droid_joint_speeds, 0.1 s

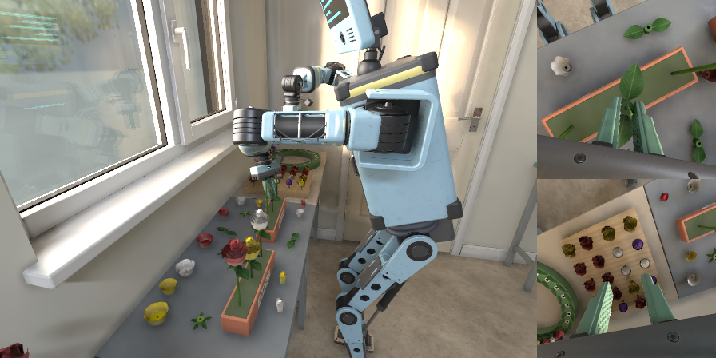R joints 145 59 -116 128 -73 84 -107, 366 -261 309, -1 -1 -100, 15 99 -1, 36. L joints 110 8 -112 90 105 -83 42, 390 35 128, -27 21 -94, 60 80 0, 15. Torso joints 463. Base. Camera 135 946 590, 26 -89 -39, -96 -27 -3

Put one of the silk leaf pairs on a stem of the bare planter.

[0.00, 0.00, 0.00, 0.00, 0.00, 0.00, 0.00, 0.67, -0.03, -0.01, -0.01, -0.02, -0.02, 0.02, -0.01, 0.90, 0.000, 0.000, 0.000, 0.00]
